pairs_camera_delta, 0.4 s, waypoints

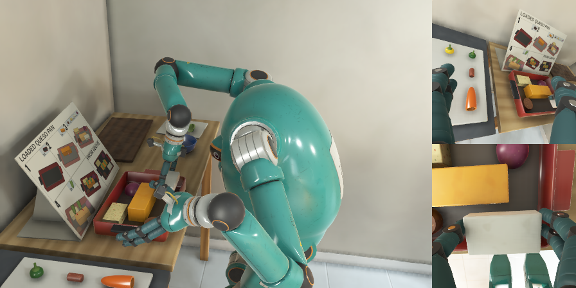R -168 114 1409, -25 85 46, 14 -44 89, 95, tips 0 -58 146, 12 54 147, -12 54 147. L -169 150 957, -81 9 58, 34 -74 58, 126, tips 0 75 145, 12 -74 147, -12 -74 147. Base. Camera 824, 3 -89 -45

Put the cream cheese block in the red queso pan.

R: position x=-3 y=+39 z=+21 rotation rx=-0.1 ry=+0.0 rz=+0.0 grip=-15 thumb thumb_x=+0 thumb_y=+11 thumb_z=+1 index index_x=+0 index_y=-8 index_z=+0 middle middle_x=+0 middle_y=-8 middle_z=+0 | L: position x=+0 y=+0 z=+0 thumb thumb_x=+0 thumb_y=+0 thumb_z=+0 | base forward=+0 left=+0 turn_left=+0.0
